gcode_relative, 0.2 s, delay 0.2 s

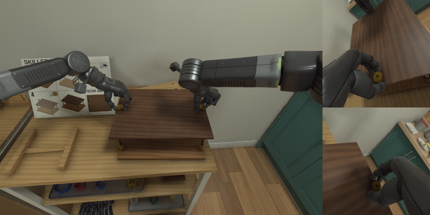R 540 -162 690, 0 0 -100, 58 -81 0, 23, tips 14 27 125, 23 65 126, 6 66 125, -10 43 56, -22 42 51. L 538 172 690, 0 1 -100, -24 97 1, 23, tips 16 -29 124, 24 -66 125, 6 -66 125, -10 -43 56, -22 -41 51. Base. Head 0 44. Camera 78 2 1128, 72 0 -69, 0 -100 0

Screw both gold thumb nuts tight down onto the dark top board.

T1 G91 G1 X-0.6 Y-0.7 Z-0.6 A0.0 B-0.1 C19.6 S31.2
T1 M100 (thumb) 1.0 0.5 0.0
T1 M100 (middle) 0.2 -1.2 0.1
T1 M100 (ring) 0.0 -0.4 3.6
T1 M100 (little) 0.1 -0.4 3.3
T2 G91 G1 X0.0 Y-0.6 Z0.2 A-0.3 B0.1 C14.1 S27.1
